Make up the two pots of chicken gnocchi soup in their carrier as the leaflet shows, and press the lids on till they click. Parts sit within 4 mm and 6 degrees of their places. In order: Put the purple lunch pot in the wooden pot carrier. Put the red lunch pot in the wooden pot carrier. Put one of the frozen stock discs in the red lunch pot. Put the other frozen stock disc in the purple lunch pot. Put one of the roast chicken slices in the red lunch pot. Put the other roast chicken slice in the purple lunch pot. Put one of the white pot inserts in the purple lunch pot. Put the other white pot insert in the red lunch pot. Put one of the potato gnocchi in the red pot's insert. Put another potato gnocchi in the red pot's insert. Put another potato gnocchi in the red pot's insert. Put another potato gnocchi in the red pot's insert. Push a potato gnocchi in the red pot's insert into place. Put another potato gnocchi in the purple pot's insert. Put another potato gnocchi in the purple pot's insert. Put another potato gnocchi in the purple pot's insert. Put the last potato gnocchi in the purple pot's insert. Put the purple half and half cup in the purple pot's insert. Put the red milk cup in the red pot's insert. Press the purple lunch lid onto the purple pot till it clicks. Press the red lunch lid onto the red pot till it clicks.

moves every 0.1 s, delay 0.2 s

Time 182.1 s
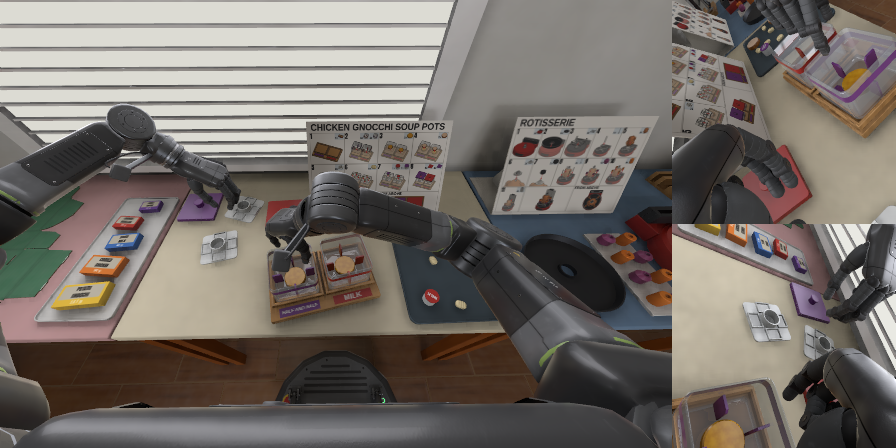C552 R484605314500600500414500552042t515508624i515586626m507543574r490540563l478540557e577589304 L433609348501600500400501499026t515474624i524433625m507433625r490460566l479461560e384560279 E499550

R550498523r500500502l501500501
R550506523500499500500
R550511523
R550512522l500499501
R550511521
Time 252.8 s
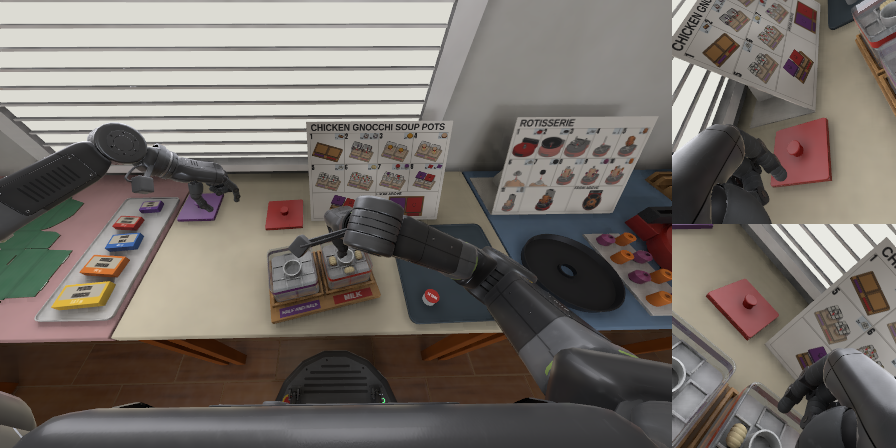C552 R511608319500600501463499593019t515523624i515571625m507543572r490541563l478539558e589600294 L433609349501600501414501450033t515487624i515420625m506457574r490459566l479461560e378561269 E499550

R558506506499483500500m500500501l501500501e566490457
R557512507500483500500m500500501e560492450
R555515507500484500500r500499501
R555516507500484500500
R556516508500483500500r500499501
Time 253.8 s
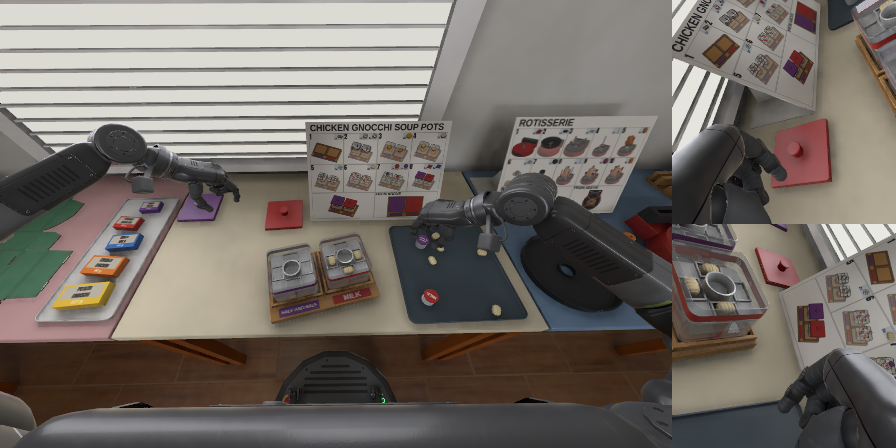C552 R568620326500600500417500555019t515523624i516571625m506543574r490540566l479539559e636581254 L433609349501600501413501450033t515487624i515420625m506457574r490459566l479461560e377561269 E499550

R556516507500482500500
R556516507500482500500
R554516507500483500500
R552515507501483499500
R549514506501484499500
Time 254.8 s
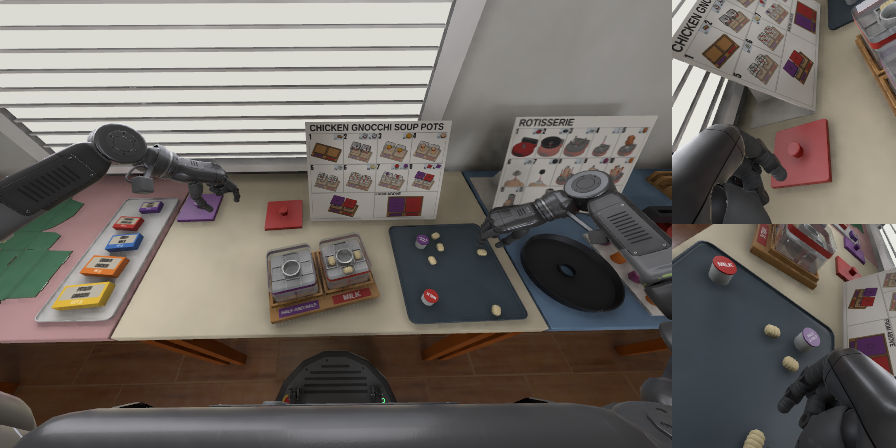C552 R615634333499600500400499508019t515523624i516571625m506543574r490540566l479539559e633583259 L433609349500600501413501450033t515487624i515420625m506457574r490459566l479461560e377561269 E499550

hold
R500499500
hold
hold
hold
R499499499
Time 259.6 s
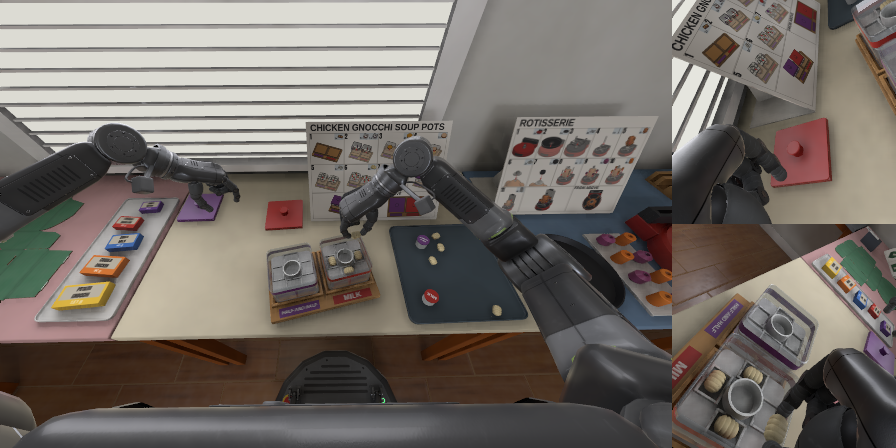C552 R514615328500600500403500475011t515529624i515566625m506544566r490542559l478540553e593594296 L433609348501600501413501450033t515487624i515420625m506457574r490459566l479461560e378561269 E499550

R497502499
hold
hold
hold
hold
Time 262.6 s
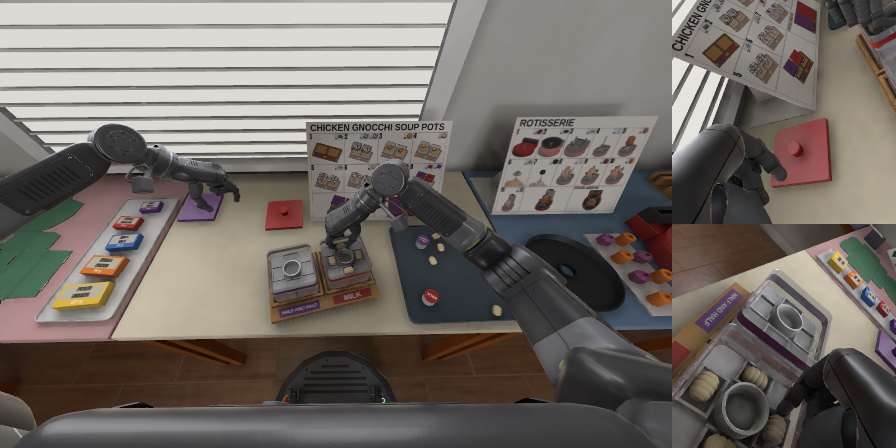C552 R510628329499600500403499476015t515526624i515568625m506544566r490542559l478540553e592600293 L433609348501600501413501450033t515487624i515420625m506457574r490459566l479461560e378561269 E499550

R500473499500507500500i500501500m500500506
R500483499500514500500m500499505r500498503l501499504
R501490498500518500500m500499504r500500502l500500502
R501492497500519500500r500500502l500500502
R500493496500520500500
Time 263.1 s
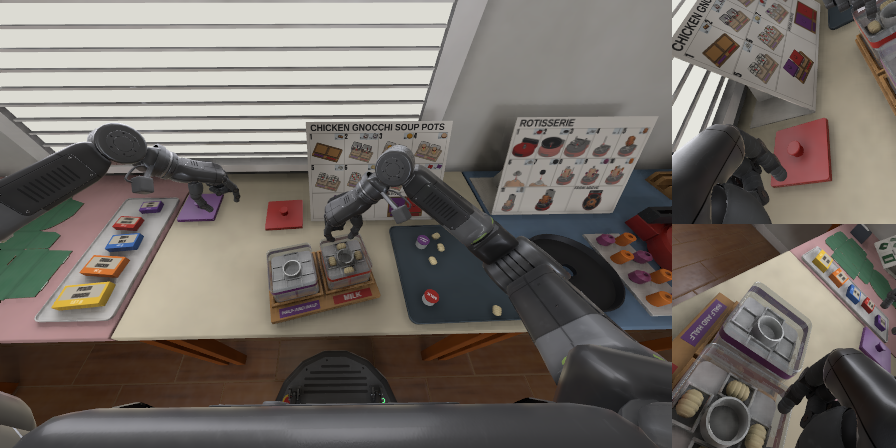C552 R510618329500600500401500488019t515523624i515571625m506544572r490540564l479539558e594597294 L433609348501600501413501450033t515487624i515420625m506457574r490459566l479461560e378561269 E499550

R498494495500520500500m500500501
R498495494500520500500
R498496494500520500500
R498497493500519501500
R498498493500519500500
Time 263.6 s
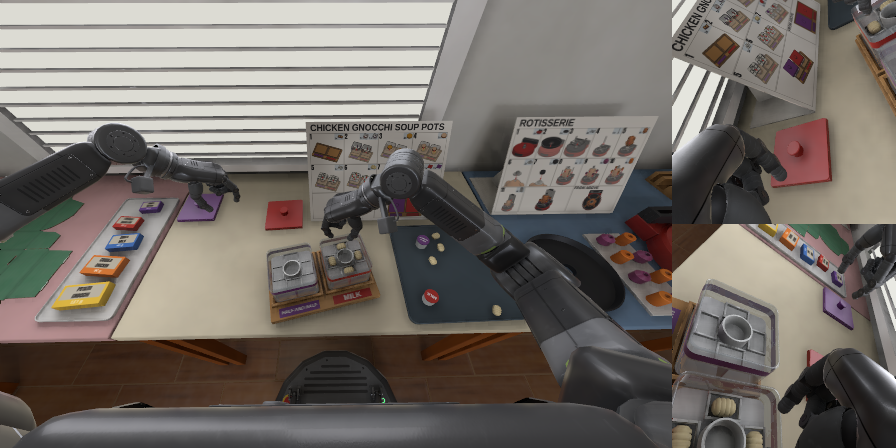C552 R509615327500600500403500524019t515523624i515571625m506543574r490541566l479539560e596599291 L433609349501600501413501450033t515487624i515420625m506457574r490459566l479461560e378561269 E499550

R498498493500519500500
R497498493500520500500
R498499493500520500500
R498500492500520500500
R498500492500519500500
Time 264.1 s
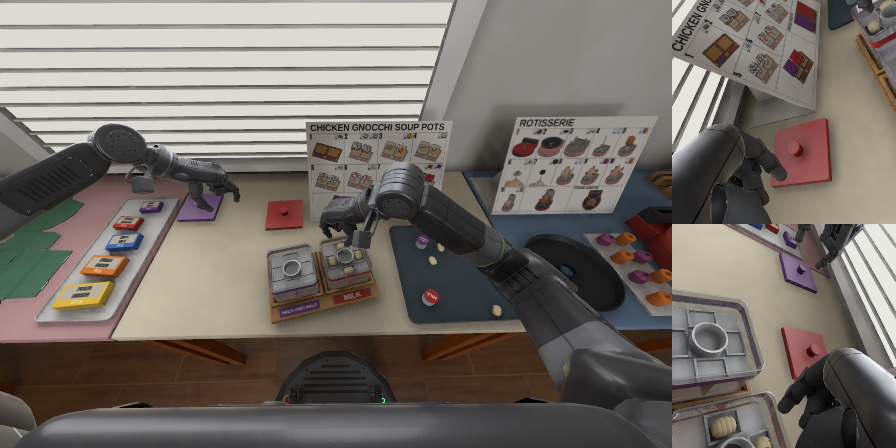C552 R507615324499600500417500556019t515523624i515571625m506543574r490541566l479539560e594602290 L433609349501600501413501450033t515487624i515420625m506457574r490459566l479461560e378561269 E499550

R497500493500519500500
R497500493500519500500
R498501493500520500500
R498501493500519500500
R498501493500519500500
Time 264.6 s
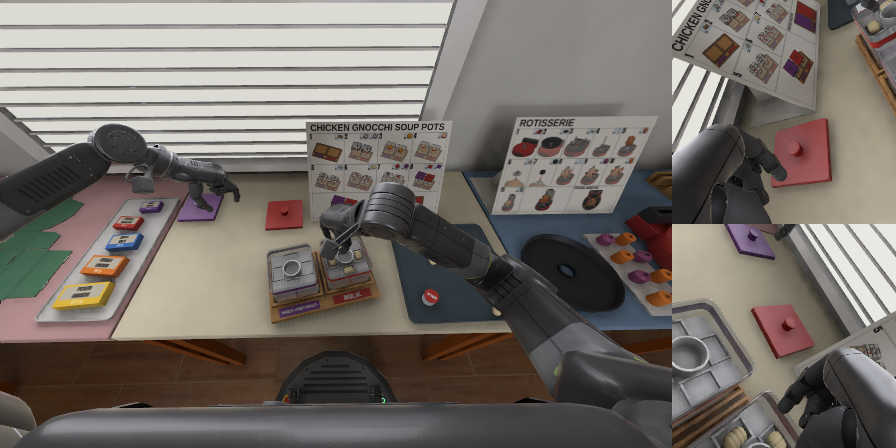C552 R506615320499600500442500581019t515523624i515571625m506543574r490541566l479539560e588606290 L433609349501600501413501450033t515487624i515420625m506457574r490459566l479461560e378561269 E499550

R498501493500520500500
R498501494500518500500
R498501495500511499500
hold
hold
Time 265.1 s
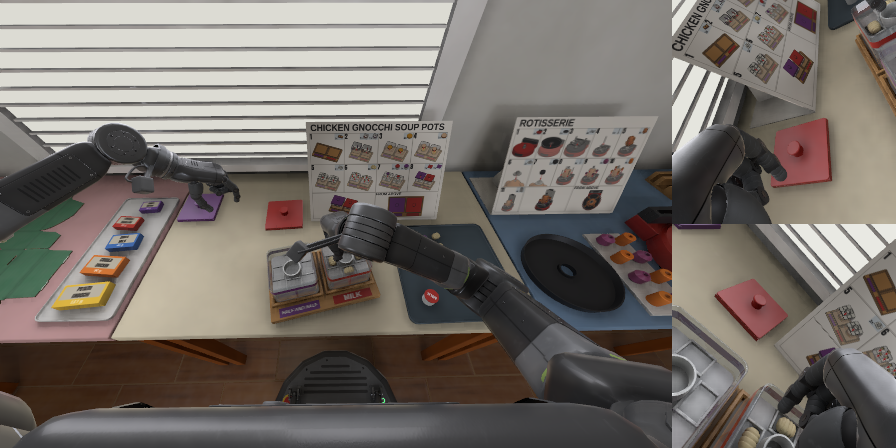C552 R504616318499600500472500596019t515523624i515571625m506543574r490541566l479539560e579609290 L433609349501600501413501450033t515487624i515420625m506457574r490459566l479461560e378561269 E499550

R502499500500500500500
hold
R501506499500501500500t501498500i500501500
R501519499500502500500
R501527499500503500500t500498500i500501500
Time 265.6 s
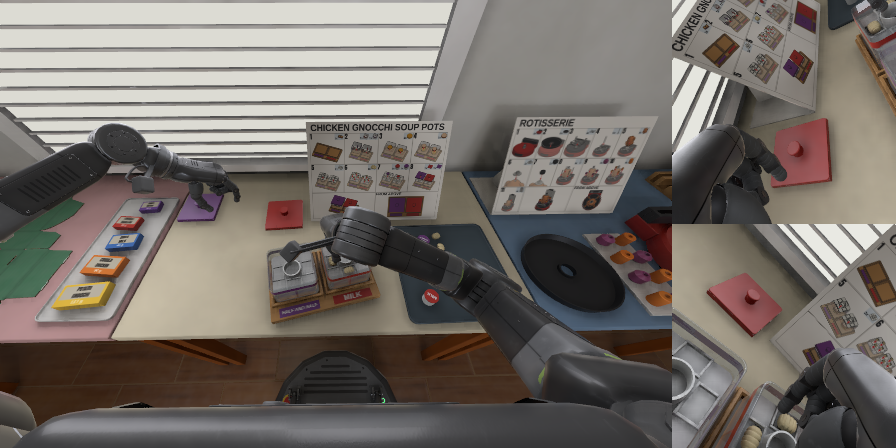C552 R504617318500600500473500596019t515523624i515571625m506543574r490541566l479539560e579610290 L433609349501600501413501450033t515487624i515420625m506457574r490459566l479461560e378561269 E499550

R502525500
R501516500
Re503500499
R501501499
hold
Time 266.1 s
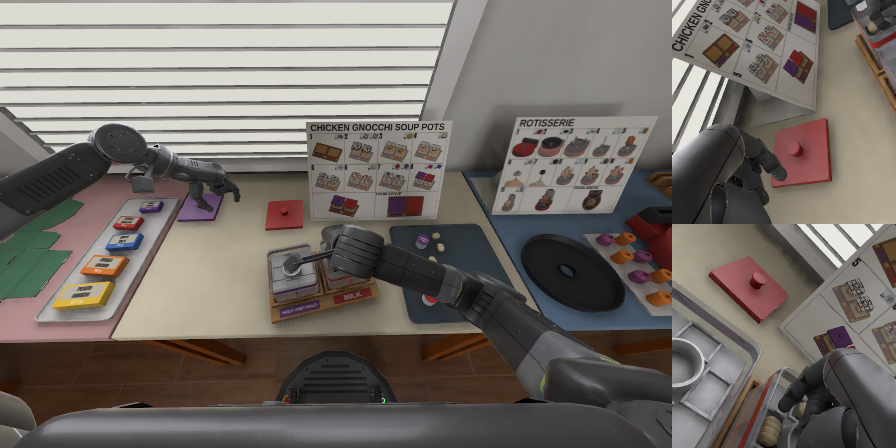C552 R504627318500600500476500597021t515521624i515572625m506543574r490541566l479539560e582613285 L433609349501600501413501450033t515487624i515420625m506457574r490459566l479461560e378561269 E499550

hold
R501499499500501500500t500506500i500494500
Rt500511500i500489500
Rt500512500i500488500
Ri500494500
Rt501501499i501496498m500500499r500500499l500500499
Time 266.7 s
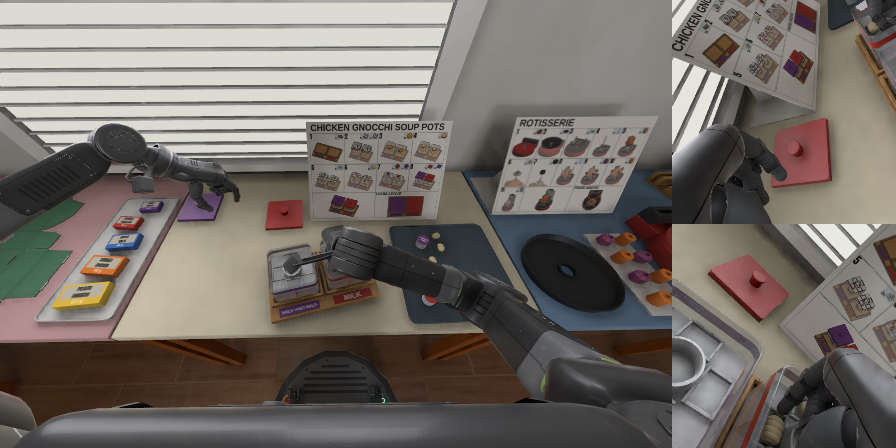C552 R504627318500600500477500597011t515528624i515566626m506543574r490541566l479539560e582613285 L433609349501600501413501450033t515487624i515420625m506457574r490459566l479461560e378561269 E499550

Rt500502498i501495497m500500497r500500497l500500497
hold
Rt500507499i501492499m500500497r500500497
Rm500500497r500500497l501501498
Rm500500497l501501498
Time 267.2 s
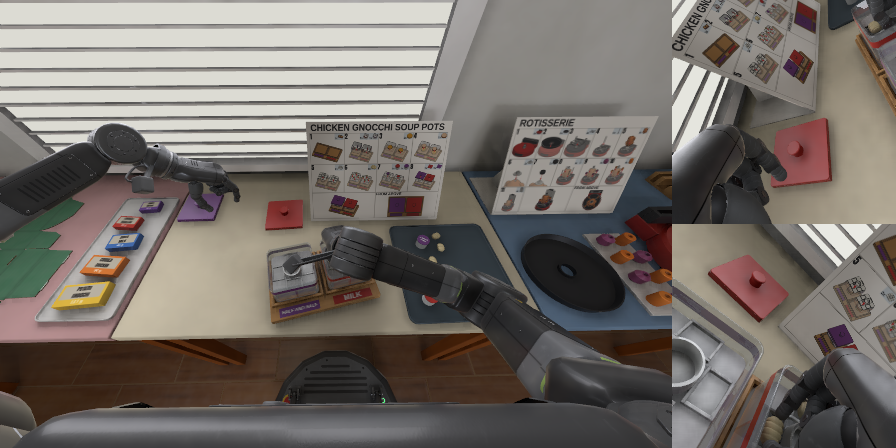C552 R504627318500600500477500597009t515529624i516563624m507543572r490541563l478539557e582613285 L433609349501600501413501450033t515487624i515420625m506457574r490459566l479461560e378561269 E499550

R500500500m500500497r500501498l501501498
hold
R499500501
R499501501
R499501500
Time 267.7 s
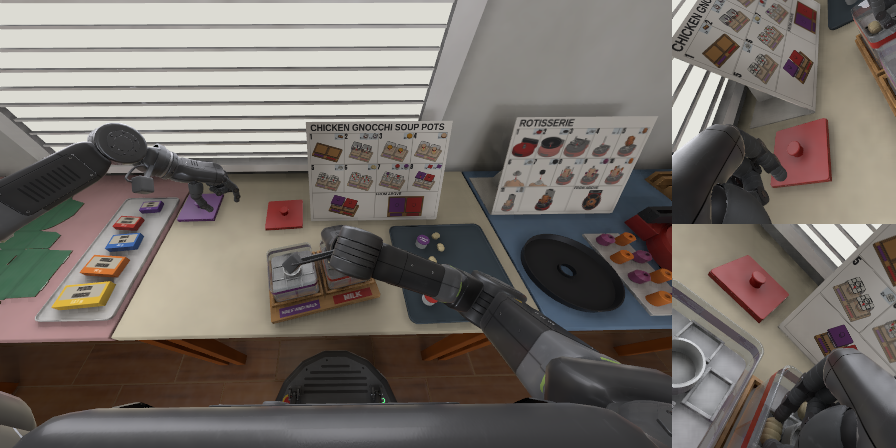C552 R504627318500600500477500597007t514530624i516562626m507544567r490541560l479540554e581613286 L433609349501600501413501450033t515487624i515420625m506457574r490459566l479461560e378561269 E499550

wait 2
Rt501504499i500496499m500500499r500500499l500500499
Rt500501500i500499500
Rt500499500i500501500m500500501r500500501l500500501
Rt500499500i500501500m500500501r500500501l500500501
Rt500498500i500502500
R501498499t500497500i500503500
R501486499t501494500i500507500m500500501r500500501
R502470500t501492500i500509500m500500502r500500502l500499502
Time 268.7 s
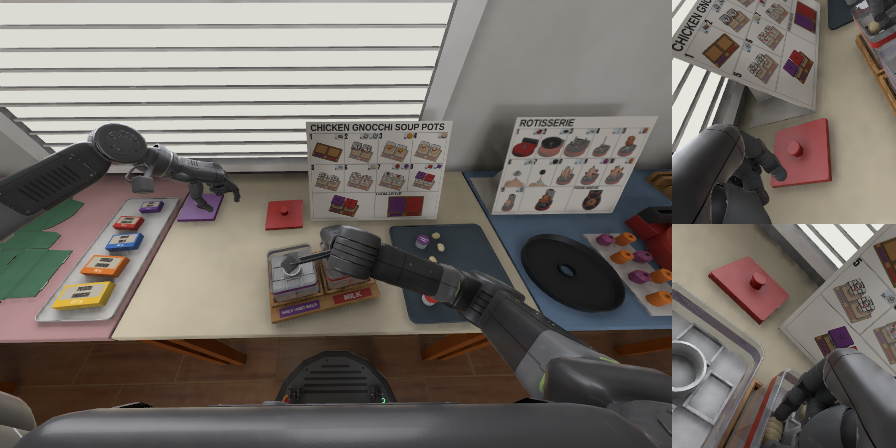C552 R504627318500600500477500597009t514529624i515564626m507544568r490541560l479540555e581613286 L433609349501600501413501450033t515487624i515420625m506457574r490459566l479461560e378561269 E499550

R507457501t501496500i500506500m500499504l501498503
R516454501i499502500m499500505r499500502e502475522
R533466503r499500502l500500502e530467518
R548484505e558463507
R556503505i500499500m500500501r500500502l500500501e570472487
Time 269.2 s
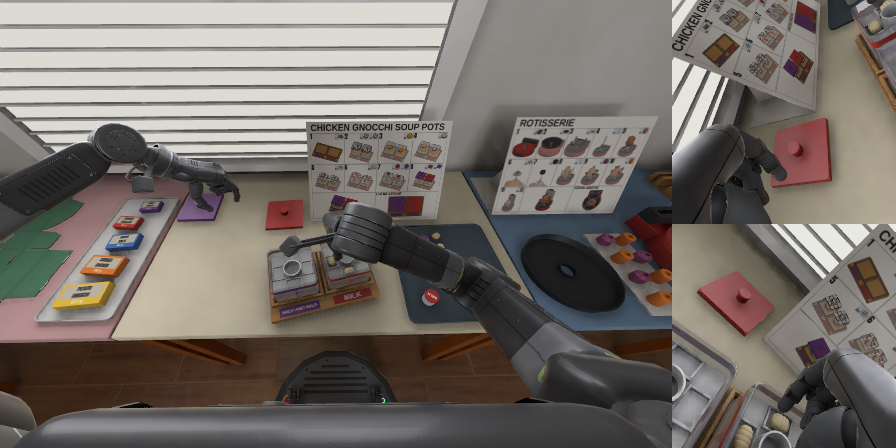C552 R508610318500600500477500597020t515523624i515572626m506543572r490541563l479539558e583603294 L433609349501600501413501450033t515487624i515420625m506457574r490459566l479461560e378561269 E499550

R555514505l500500501e565485470
R554521504500501500500e559493459
R552522504r500499501e553494454
R552523505e548492450
R553523506
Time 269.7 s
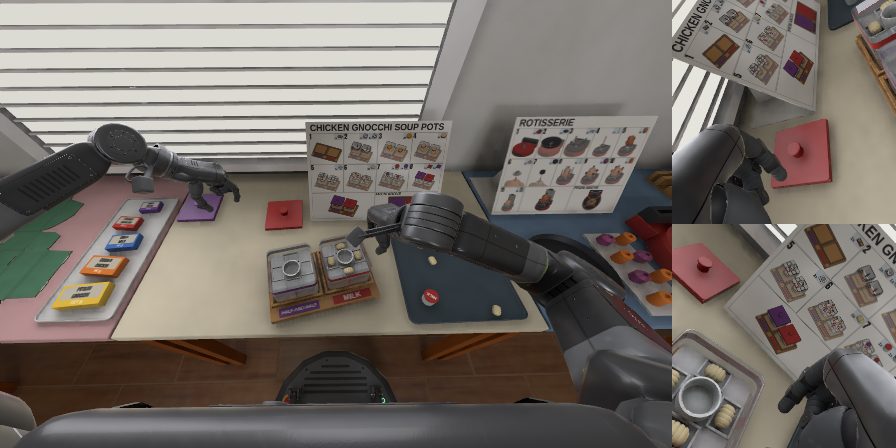C552 R535615321500600500478500597019t515523624i515571626m506543574r490541565l478539559e615595279 L433609349500600501413501450033t515487624i515420625m506457574r490459566l479461560e377561269 E499550

R553524505
R553524505500501500500
R551522505
R547520505
R540517504
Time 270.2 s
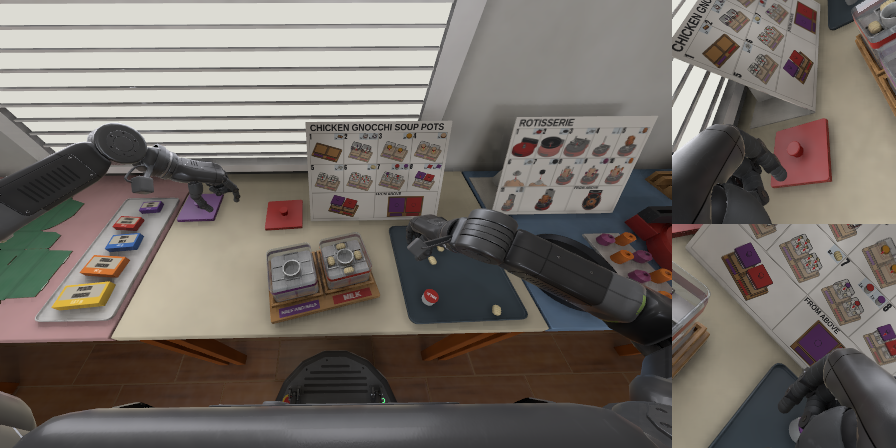C552 R561627324500600500478500598019t515523624i515571626m506543574r490540566l478539559e634584255 L433609349501600501413501450033t515487624i515420625m506457574r490459566l479461560e377561269 E499550

R529512503
R516506502
hold
hold
hold
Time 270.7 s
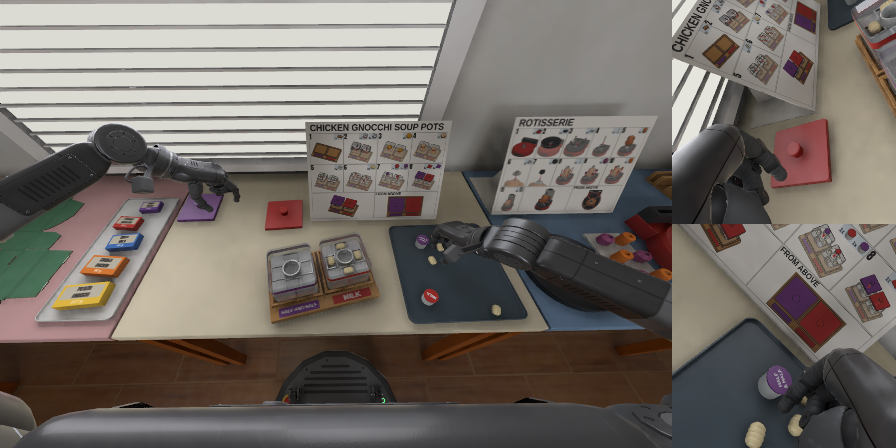C552 R577634326500600500478500598019t515523624i515571626m506543574r490540566l478539559e639576248 L433609349500600501413501450033t515487624i515420625m506457574r490459566l479461560e377561269 E499550

hold
hold
R499500500
hold
hold
R500499500
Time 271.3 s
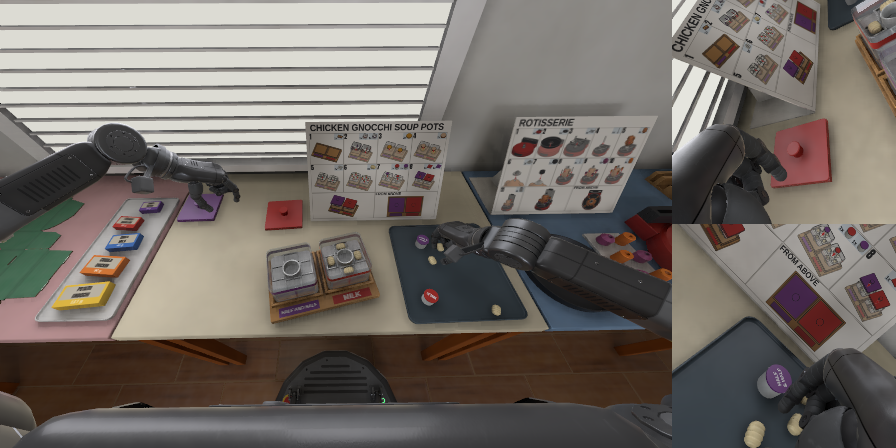C552 R576634326500600500478500598019t515523624i515571626m506543574r490540566l478539559e639577248 L433609349500600501413501450033t515487624i515420625m506457574r490459566l479461560e377561269 E499550

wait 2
R500512500500499500500
R500524500500498500500
R500527499
R500520499
R500511500
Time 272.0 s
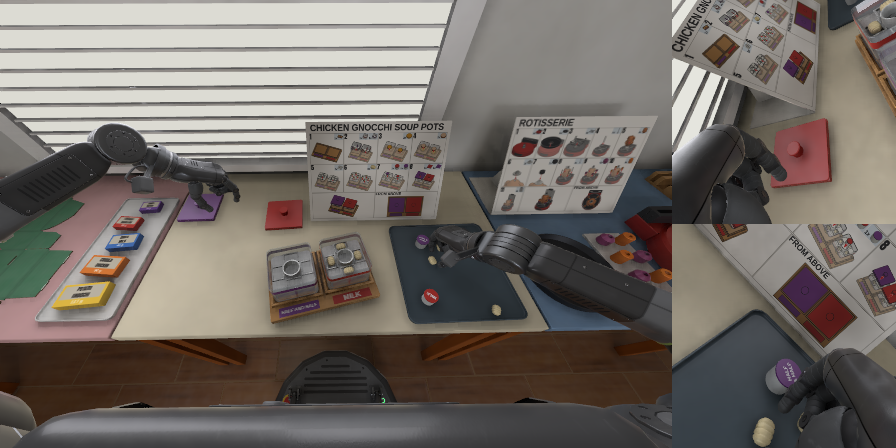C552 R576642326500600500477500597019t515523624i515571626m506543574r490540566l478539559e638580248 L433609349500600501413501450033t515487624i515420625m506457574r490459566l479461560e377561269 E499550

hold
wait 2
Rt500505500i500494500
Rt500510500
Rt500507500i500493500
Rt500504500i501493500
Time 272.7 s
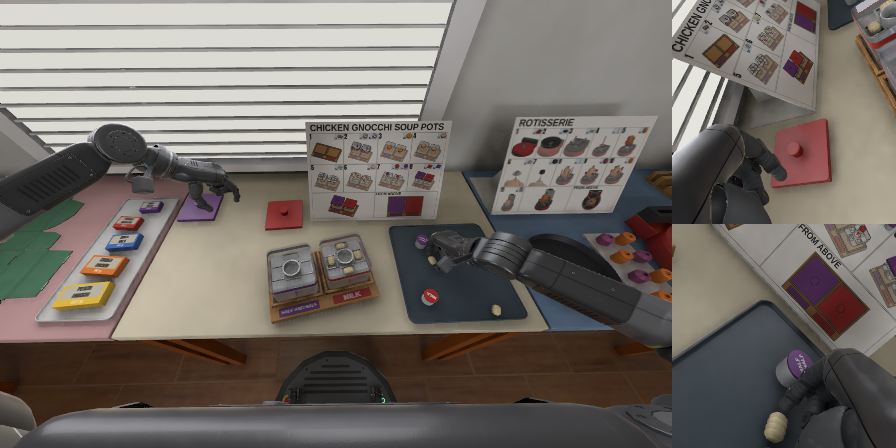C552 R576644326500600500477500597016t515525624i515569626m506543574r490540566l478539559e637581248 L433609349500600501413501450033t515487624i515420625m506457574r490459566l479461560e377561269 E499550

Rt500501499i500495498
Rt500504498i501492497m500501498r500501498l501500498
Rt501506498i501494498m500500497r500500497
R500498500t501508498i501494499m500500497l501500497
R499488500t501507499m500500497r500500497
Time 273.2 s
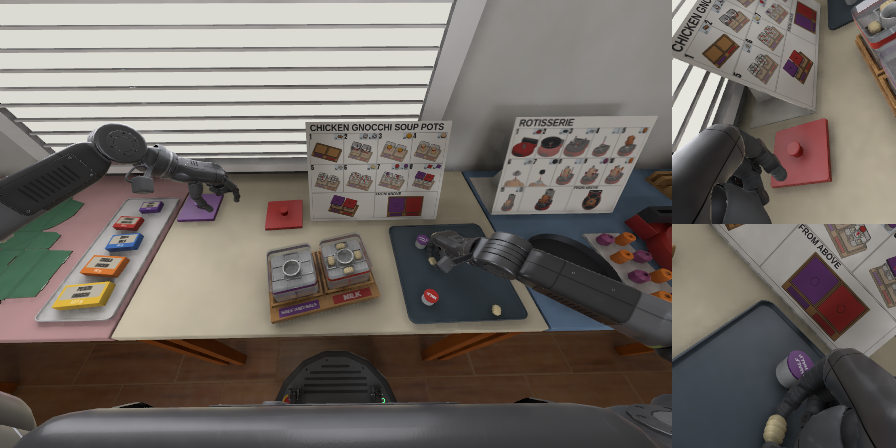C552 R576645326500600500477500597011t515528624i515564625m506544573r490541565l479539558e637581248 L433609349500600501413501450033t515487624i515420625m506457574r490459566l479461560e377561269 E499550

R498476500m500500497r500500497l500500498
R495463499
R490457498m500500497r500501498l500501498
R480455497
R470459495
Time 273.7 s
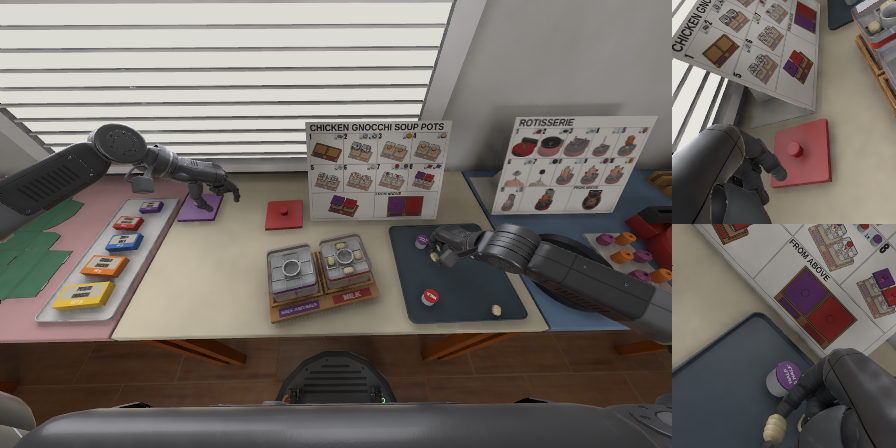C552 R575634326500600500477500597010t515529624i515565626m506544568r490540561l479539555e638577249 L433609349500600501413501450033t515487624i515420625m506457574r490459566l479461560e377561269 E499550

R460468494e484518532
R453477493500501500500
R449486493
R447491492
R447495492
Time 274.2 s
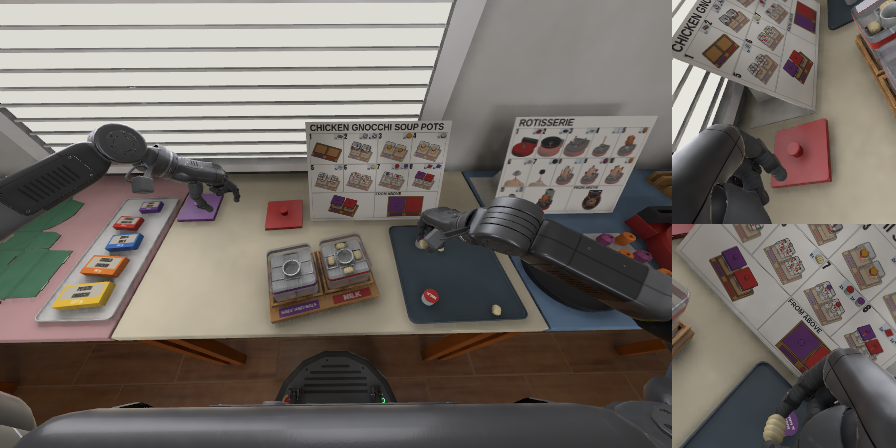C552 R556617323500600500478499597011t515529624i515565626m506544566r490541560l479540554e629587265 L433609349500600501413501450033t515487624i515420625m506457574r490459566l479461560e377561269 E499550

R447496492
R448496492
R447496491500501500500e445513537
R447496491
R447496491
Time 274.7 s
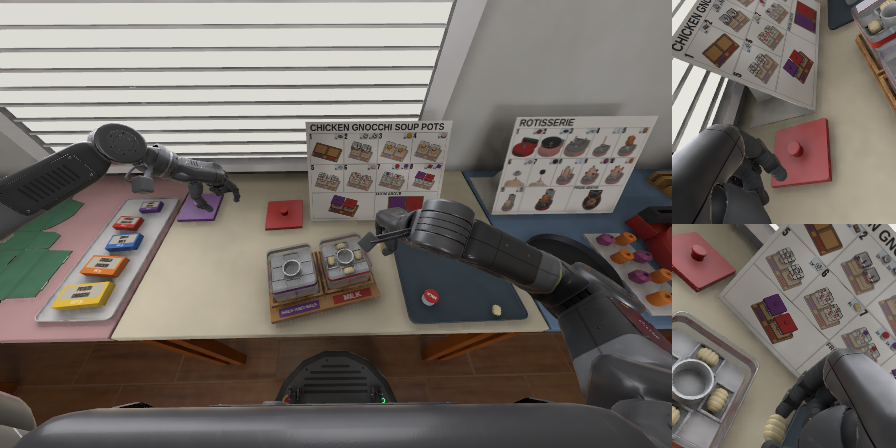C552 R529615319500600500478500598011t515529624i515565626m506544566r490541560l479540554e603599286 L433609349500600501413501450033t515487624i515420625m506457574r490459566l479461560e378561269 E499550

R448496491e444503524
R448497491e450489526
R451499492e457477527
R456502493e463471525
R466507494500501501500e473476517
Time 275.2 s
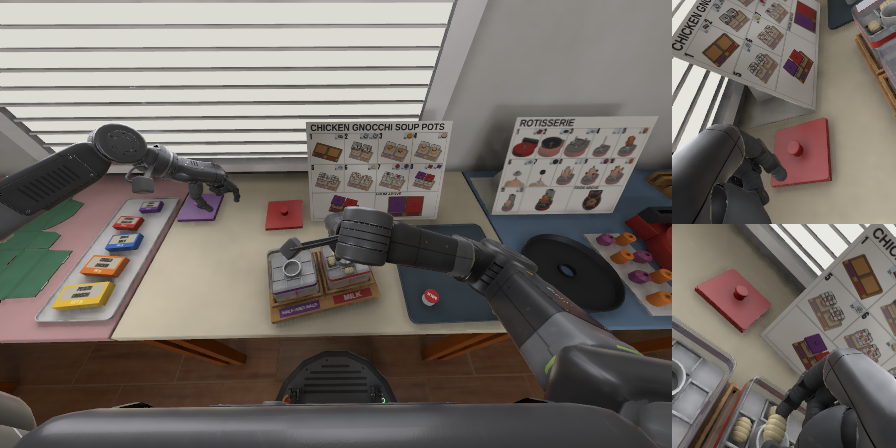C552 R501613315500600500479500598011t515529624i515565626m506544566r490541560l479540554e576596301 L433609349500600501413501450033t515487624i515420625m506457574r490459566l479461560e378561269 E499550

R477510495e483484510
R490507497e492493504
hold
hold
hold
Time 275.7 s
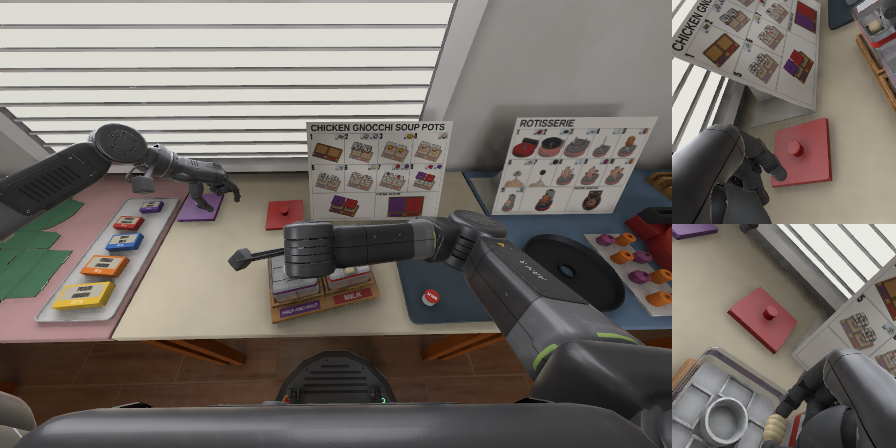C552 R488617313500600500480500598011t515529624i515565626m506544566r490541560l479540554e568589306 L433609349501600501413501450033t515487624i515420625m506457574r490459566l479461560e378561269 E499550

hold
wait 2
R502499499
R503499499
hold
hold
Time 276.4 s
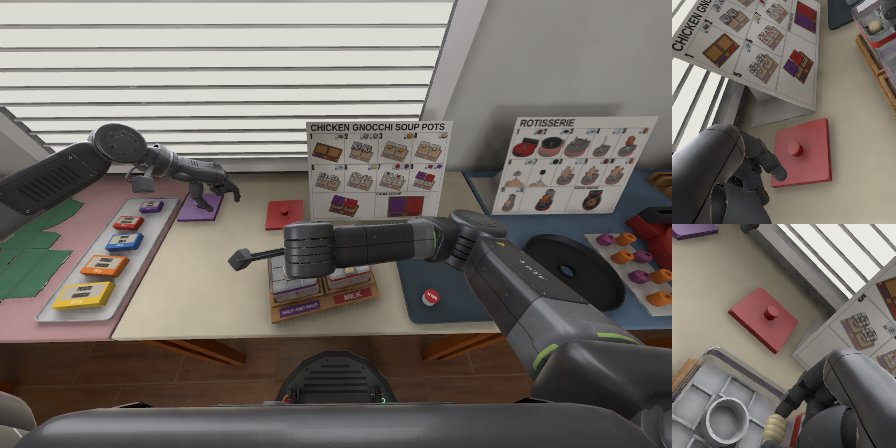C552 R488617314500600500480500598011t515529624i515565626m506544566r490541560l479540554e569589306 L433609349501600501413501450033t515487624i515420625m506457574r490459566l479461560e378561269 E499550

hold
R500512499e502494502
R500524500500499500500e505496501
R501526501e503502498
R501520500e502507497
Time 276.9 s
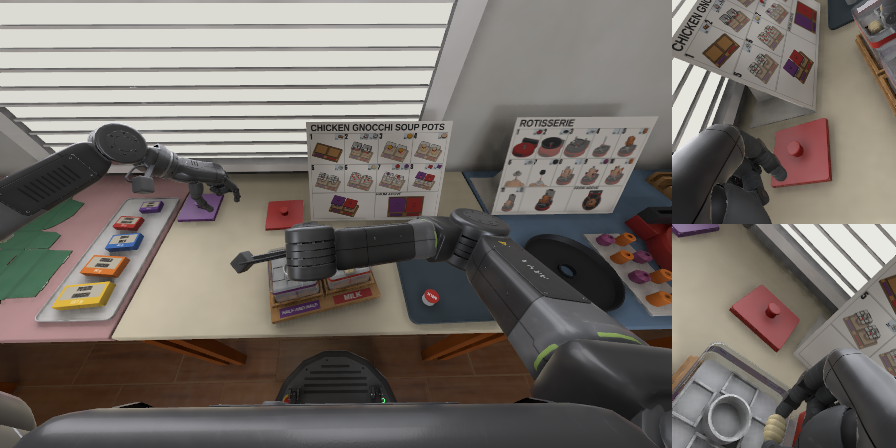C552 R488622314500600500479500598011t515529624i515565626m506544566r490541560l479540554e570588306 L433609349501600501413501450033t515487624i515420625m506457574r490459566l479461560e378561269 E499550

R501510499500500500500
R501503499
hold
hold
Rt500505499i500495499r500501499
R501499499500501500500t500502500i500498500r500500499
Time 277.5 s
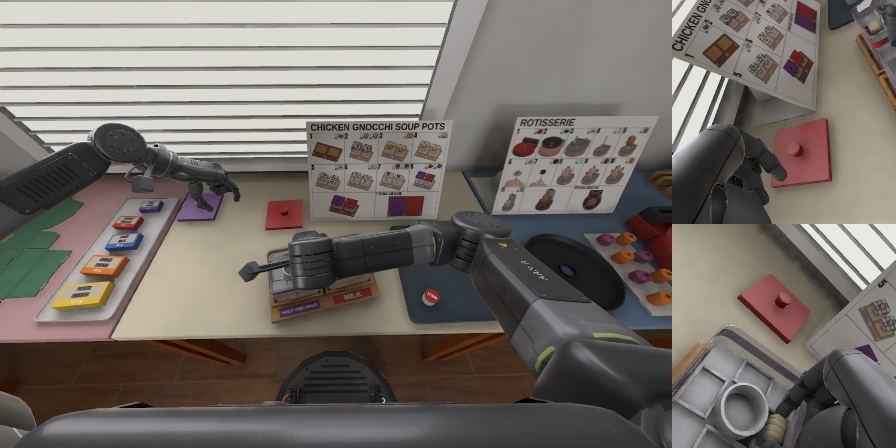C552 R488627314500600500479500598011t515529624i515565626m506544566r490541560l479540554e571590305 L433609348501600501413501450033t515487624i515420625m506457574r490459566l479461560e378561269 E499550

Rt500499500i500501500r500499500
Rt500499500i500501500r500500501
Rt500498500i500502500
R501497499t500497500i500503500
R501485499t500496500i500504500m500500501r500500501l500500501
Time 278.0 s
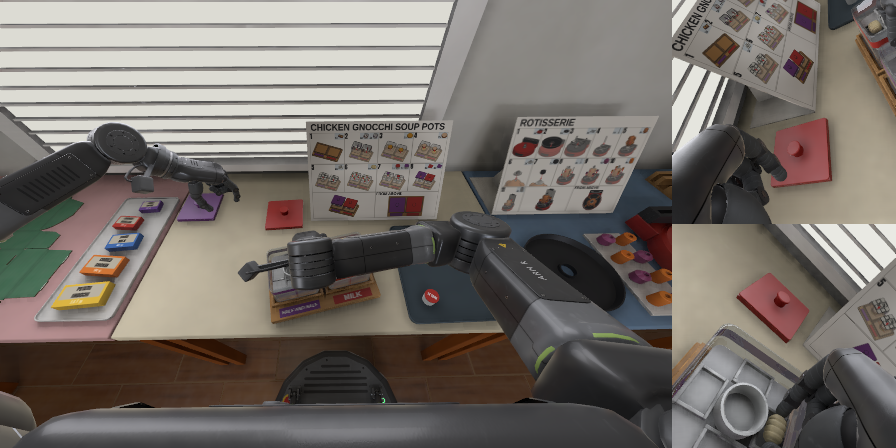C552 R488627314500600500480500598013t515527625i515567626m506544566r490541560l479540554e571590305 L433609348501600501413501450033t515487624i515420625m506457574r490459566l479461560e378561269 E499550

R501471500500498500500m500499503r500500502l500499502
R503462501500492500500m500498504r500500503l501498503
R507459503500486500500m500500506r500500503
R516463508500482500500m500501504l500500502e529474505
R525469513500481500500m500501503r500500502
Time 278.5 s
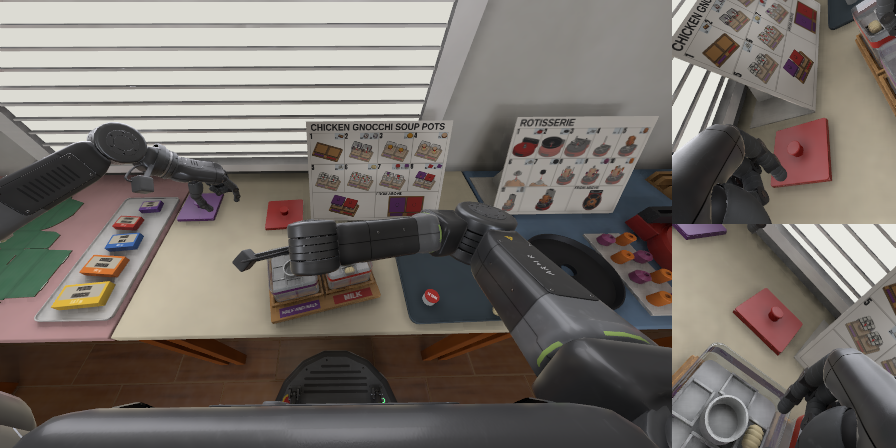C552 R489614315500600500470500595018t515523625i515571626m506542571r490541563l479538557e573583308 L433609348501600501413501450033t515487624i515420625m506457574r490459566l479461560e378561269 E499550

R533481517500481500500m500501502l500500501
R536491520500481500500r500500502l500500502
R538499521500481501500r500499501
R538504521500481501500
R538507520500481500500r500499501
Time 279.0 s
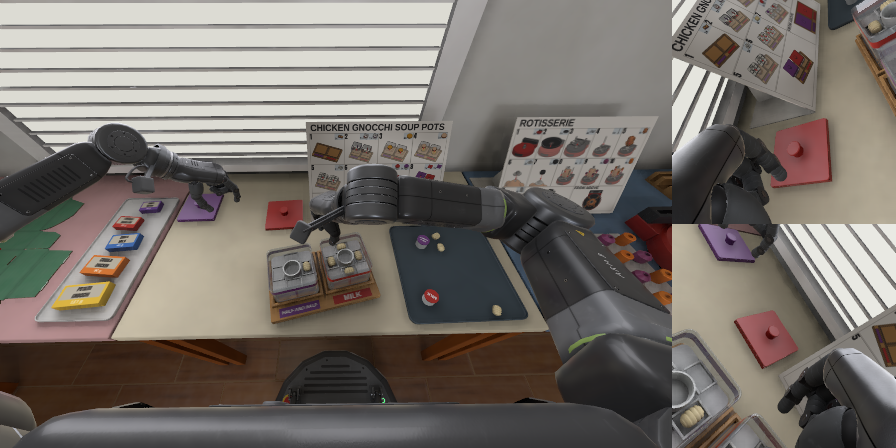C552 R505605324500600500439500580019t515523625i515571626m506544574r490541566l479539559e597576303 L433609349501600501413501450033t515487624i515420625m506457574r490459566l479461560e378561269 E499550

R537508520500481500500
R538509519500480500500
R539509517500480500500
R541508516500481500500
R540508515500481500500
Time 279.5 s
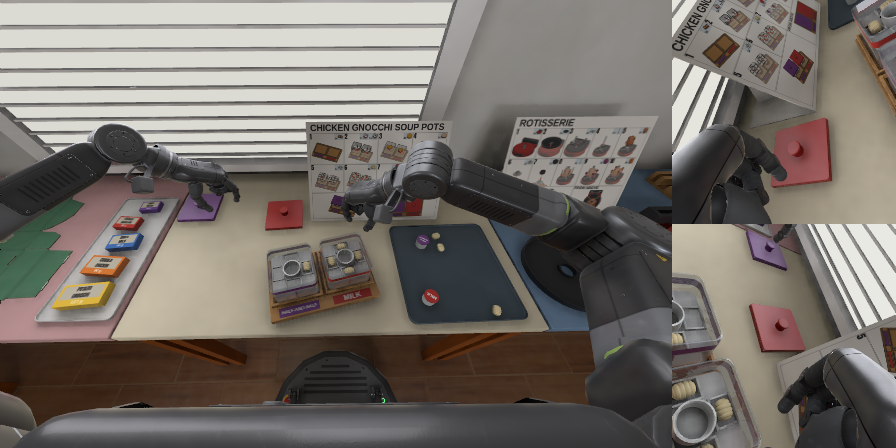C552 R524610334500600500416501554019t515523625i515571626m506544574r490540566l478539560e615574291 L433609349501600501413501450033t515487624i515420625m506457574r490459566l479461560e378561269 E499550

R541509514500480500500
R541509513500480500500
R541508511500481500500
R541509509500481500500
R541509508500480500500e504499496
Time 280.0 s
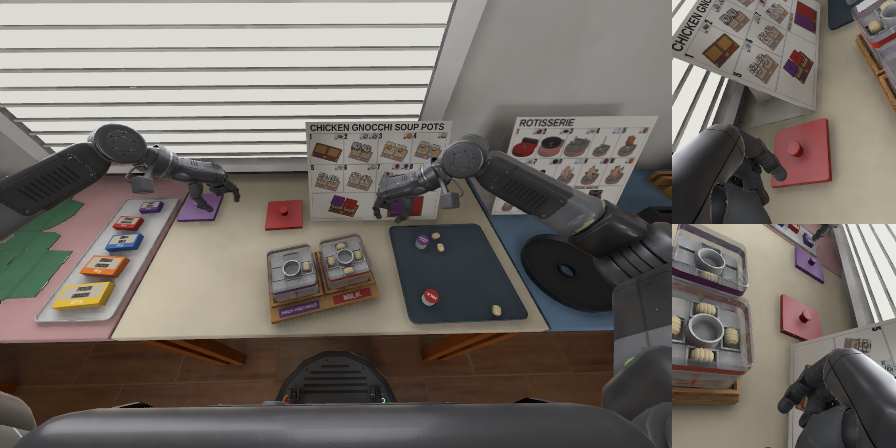C552 R545615341500600499403500523019t515523625i515571626m506544574r490540566l478539560e622574284 L433609349501600501413501450033t515487624i515420625m506457574r490459566l479461560e378561269 E499550

R542509507501480500500e502498499
R543509507501480500500
R542509506500480500500
R541511505500480499500
R540514505500481499500
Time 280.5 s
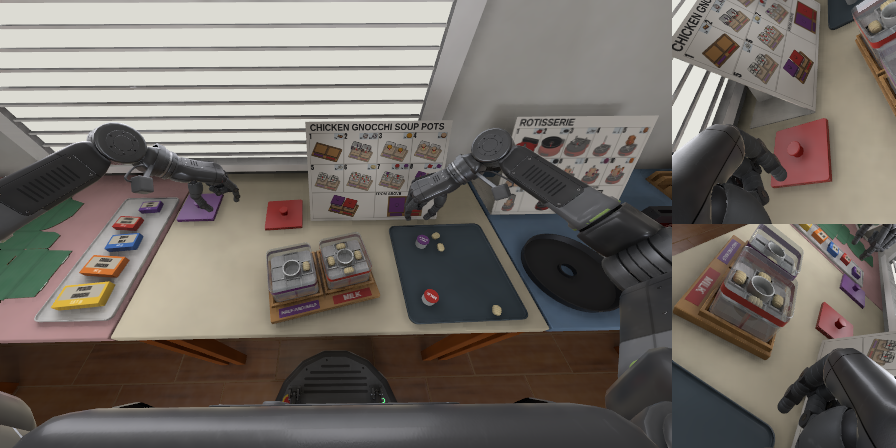C552 R566620345499600500401499488019t515523625i515571626m506544574r490540566l478539560e622574283 L433609348500600501413501450033t515487624i515420625m506457574r490459566l479461560e377561269 E499550

R538518505500481499500
R533522504500481499500
R523524503500483499500
R513522501500487499500
R506514500500492499500
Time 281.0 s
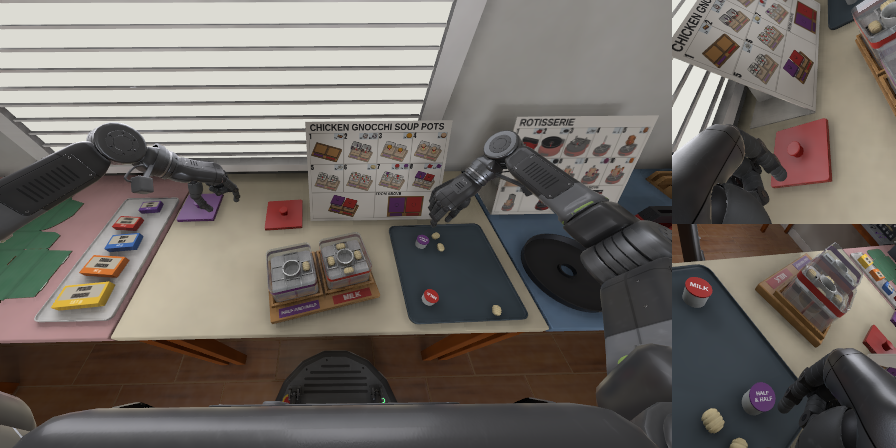C552 R584630348500600499410499457019t515523625i515571626m506544574r490540566l478539560e617576288 L433609348500600501413501450033t515487624i515420625m506457574r490459566l479461560e377561268 E499550

hold
R500500499
hold
hold
hold
